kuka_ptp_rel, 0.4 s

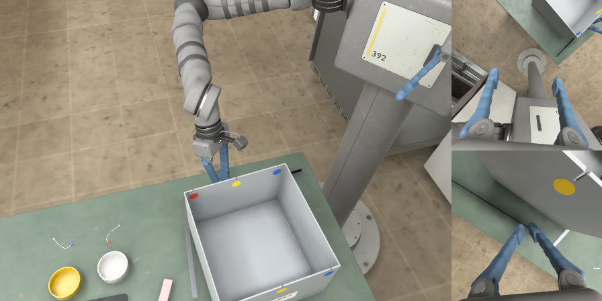R joints 66 59 -77 110 -120 82 -76, 505 -223 56, 11 32 -94, 97 16 17, 8. L joints 117 38 -72 122 -101 133 -140, 316 125 402, 0 0 -100, -7 -100 0, 124. Camera 919 102 894, -48 -36 -80, -62 79 1

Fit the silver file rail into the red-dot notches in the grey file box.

R: PTP_REL {A1 -2.39, A2 -0.34, A3 4.86, A4 -5.55, A5 -1.80, A6 -1.50, A7 23.78}
R: GRIP(11.0)
